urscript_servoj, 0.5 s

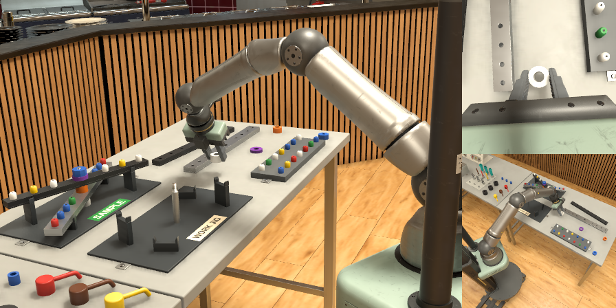R joints -16 48 0 71 -37 59 -83, 714 72 854, 25 -46 -85, -88 -47 0, 32. Torso joints 409. Base. Camera -646 965 1422, 78 -54 -33, -58 -81 -4
servoj([-0.2749, 0.8413, 0.0038, 1.2328, -0.6458, 1.0371, -1.4524])
rq_move(180)
set_torso([0.409])
set_base([0.000, 0.000, 0.0000])

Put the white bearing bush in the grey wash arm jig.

servoj([-0.4474, 0.6999, 0.0236, 1.3872, -0.6399, 1.1314, -1.2893])
rq_move(203)
set_base([0.000, 0.000, 0.0003])
